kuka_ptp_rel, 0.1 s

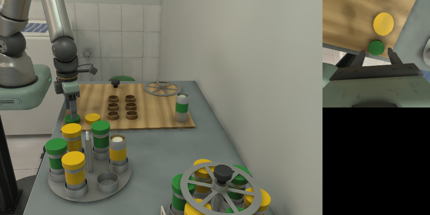R joints 17 20 -31 135 21 30 -85, 291 -245 905, 0 0 -100, 35 -94 0, 67. Torso joints 529. Base. Camera 469 -1188 1414, 14 87 -47, 99 -13 5

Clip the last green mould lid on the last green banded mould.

PTP_REL {A1 0.33, A2 0.33, A3 0.37, A4 0.11, A5 0.40, A6 -0.42, A7 -0.35}
